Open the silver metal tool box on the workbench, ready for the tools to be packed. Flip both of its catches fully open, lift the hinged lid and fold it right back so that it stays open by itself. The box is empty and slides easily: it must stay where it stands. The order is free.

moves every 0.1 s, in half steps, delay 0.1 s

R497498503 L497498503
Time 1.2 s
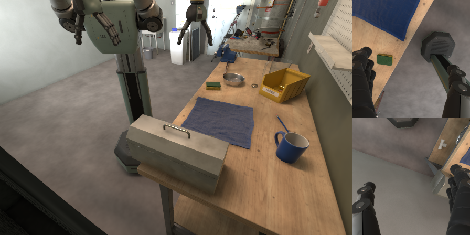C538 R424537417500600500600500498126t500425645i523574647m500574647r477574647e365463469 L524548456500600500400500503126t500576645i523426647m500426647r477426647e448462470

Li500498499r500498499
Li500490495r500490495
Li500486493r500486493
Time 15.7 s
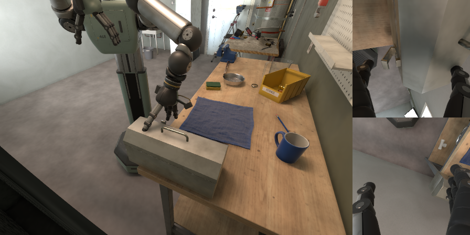C538 R424536417500600500600500498126t500425645i523574647m500574647r477574647e366463469 L483600369464591480453464419126t500581642i523399631m500426646r477399631e466505436

L501510510
L495502504500496500500t500481508
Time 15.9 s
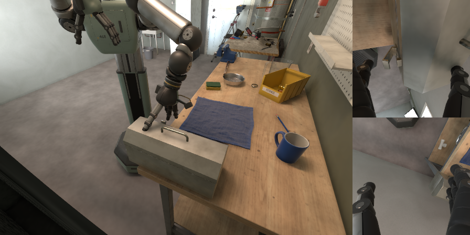C538 R424536417500600500600500498126t500425645i523574647m500574647r477574647e365463469 L483600369464591481453464419126t500581643i523399631m500426646r477399631e466505436

L488490495494492505500t500481507
L488478492497494503500t500483506e504484505
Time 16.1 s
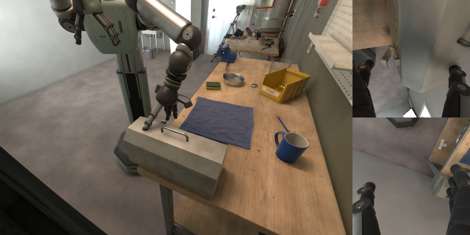C538 R424537417500600500600500498126t500425645i523574647m500574647r477574647e365463469 L482599368462589476457460419126t500573646i523399631m500426646r477399631e465504437

L491468492503498497500
L487466485509500495500t500494502
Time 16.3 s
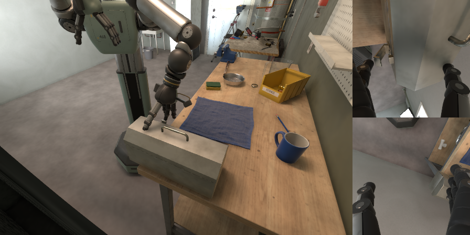C538 R424537417500600500600500498126t500425645i523574647m500574647r477574647e365463469 L481596367462590476457460419121t500564649i523399631m500426646r477399631e465501437

L480472475510500494500t500508497
L479488470t500512496
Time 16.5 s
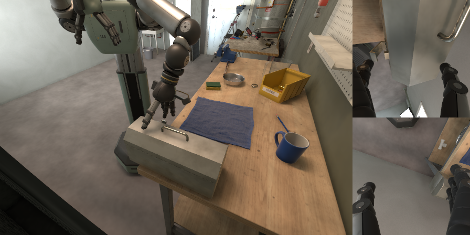C538 R424536417500600500600500498126t500425645i523574647m500574647r477574647e365463469 L479593364464591480456465417121t500564649i523399631m500426646r477399631e466502437

L481500472
L488508484498500501500t500507497
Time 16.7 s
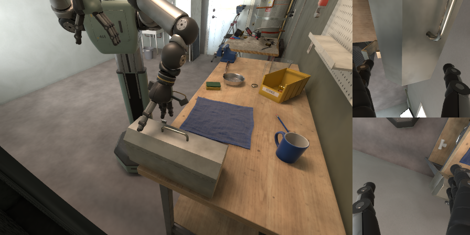C538 R424536417500600500600500498126t500425645i523574647m500574647r477574647e365463469 L477593360465592481456466417126t500572647i523399631m500426646r477399631e468503437

L497514500494500502500
L502514511490500506500
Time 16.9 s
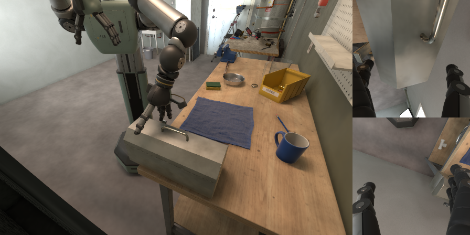C538 R424537417500600500600500498126t500425645i523574647m500574647r477574647e365463469 L477595360464591479456464418126t500575646i523399631m500426646r477399631e468504436

L505512517488500508500
L507514520485500508500
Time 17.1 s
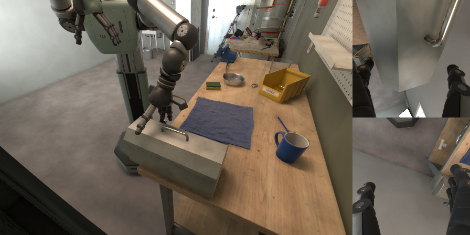C538 R424536417500600500600500498126t500425645i523574647m500574647r477574647e365463469 L478595361461589475458459419126t500575645i523399631m500427647r477399631e467504437

L507522520482502510500
L509520519481502511500
